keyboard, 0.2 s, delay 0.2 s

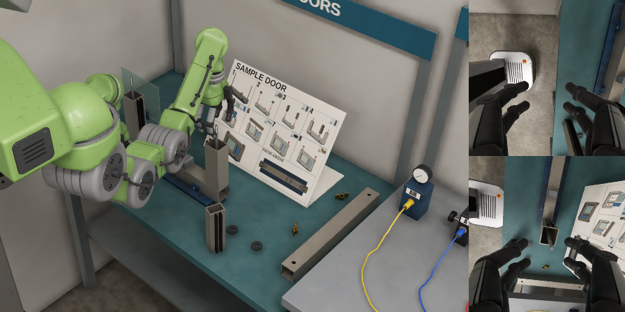R -43 1074 1418, 2 100 5, 50 -6 87, 56, tips 18 -36 146, 18 36 146, -18 36 146, -18 -36 146. L -308 1160 1328, 0 100 -1, 67 0 74, 57, tips 18 37 146, 18 -37 146, -18 -37 146, -18 36 146. Base. Camera 2121, 1 64 77, 100 -1 0

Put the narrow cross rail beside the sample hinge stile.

R> a2 f7 s32 i1 q8 l1
